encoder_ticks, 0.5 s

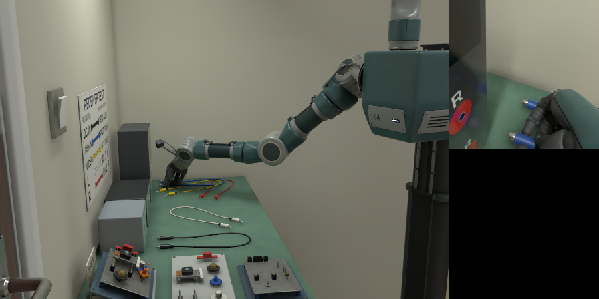R joints 33 31 33 45 -23 -53 80, 526 -702 -3, 41 -12 -90, -26 -97 0, 3, tips 18 33 106, 18 60 108, 6 43 74, -10 40 66, -22 39 60. Torso joints 727. Base. Camera 874 922 495, -34 -92 -21, -94 35 -1
2420,2402,2419,2561,1783,1450,2956,3,18,33,106,18,60,108,6,43,74,-10,40,66,-22,39,60,727,0,0,2048

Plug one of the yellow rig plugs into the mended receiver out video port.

2419,2401,2419,2560,1783,1450,2957,0,18,40,102,20,51,104,6,43,71,-10,40,63,-21,39,57,727,0,0,2048
